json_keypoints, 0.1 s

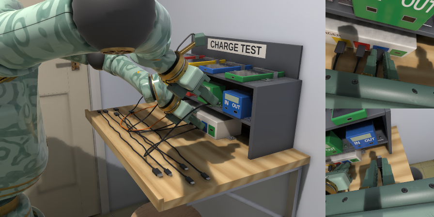R 521 -284 171, 77 -1 -64, -1 -100 1, 11. L 601 -118 36, 76 -1 -65, -2 -100 0, 15. Base. Camera 102 -855 372, 43 85 -30, 89 -45 -1
{"right": {"points": [429.4, -283.1, 248.4, 521.4, -268.7, 171.2, 521.1, -299.9, 171.4]}, "left": {"points": [510.5, -116.6, 114.1, 601.2, -135.1, 35.8, 601.7, -100.3, 35.9]}, "base": [0.0, 0.0, 0.000]}

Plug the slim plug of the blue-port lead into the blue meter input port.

{"right": {"points": [431.5, -283.6, 247.3, 523.3, -274.7, 169.9, 523.1, -294.7, 170.0]}, "left": {"points": [519.2, -115.7, 113.1, 611.0, -127.0, 36.1, 611.3, -107.0, 36.1]}}
